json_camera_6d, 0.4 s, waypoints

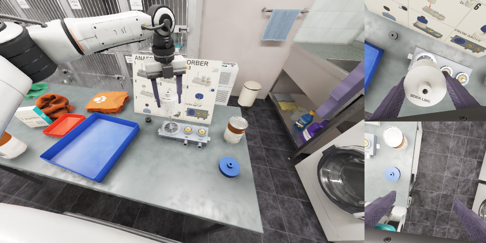R 371 -11 247, 0 70 71, 98 15 -15, 128. L -55 -82 502, 1 70 72, 95 -22 21, 75. Base. Camera 503, 0 -70 -71
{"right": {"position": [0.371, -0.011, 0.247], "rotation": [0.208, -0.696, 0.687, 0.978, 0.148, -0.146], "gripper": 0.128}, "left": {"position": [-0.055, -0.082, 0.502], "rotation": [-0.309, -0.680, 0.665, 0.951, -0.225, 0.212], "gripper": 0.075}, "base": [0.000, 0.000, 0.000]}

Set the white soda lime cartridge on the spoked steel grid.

{"right": {"position": [0.371, -0.011, 0.247], "rotation": [0.208, -0.697, 0.687, 0.978, 0.148, -0.146], "gripper": 0.128}, "left": {"position": [-0.055, -0.042, 0.542], "rotation": [-0.308, -0.680, 0.665, 0.951, -0.223, 0.213], "gripper": 0.061}, "base": [0.000, 0.000, 0.000]}
